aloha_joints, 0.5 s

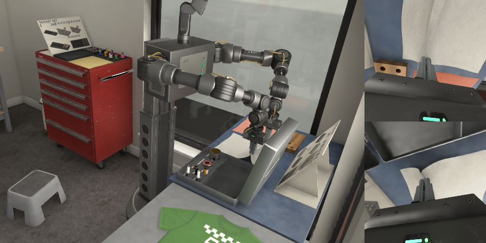R joints 89 -13 -115 67 -63 9 77, 517 72 68, 0 5 -100, -99 -10 -1, 2. L joints 92 36 -118 103 -61 -3 72, 498 261 68, 1 -6 -100, -100 -10 0, 2. Torso joints 774. Base. Camera 1135 -1215 916, -58 67 -45, 73 68 7
[1.612, 0.624, -2.056, 1.803, -1.060, -0.054, 1.248, 0.02, 1.555, -0.232, -2.014, 1.171, -1.103, 0.156, 1.345, 0.02, 0.774, 0.000, 0.000, 0.000]

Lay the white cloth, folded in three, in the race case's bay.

[1.867, 0.677, -1.981, 2.008, -1.219, 0.124, 1.406, 0.00, 1.780, -0.167, -1.859, 1.396, -1.233, 0.259, 1.484, 0.00, 0.775, 0.000, 0.000, 0.000]
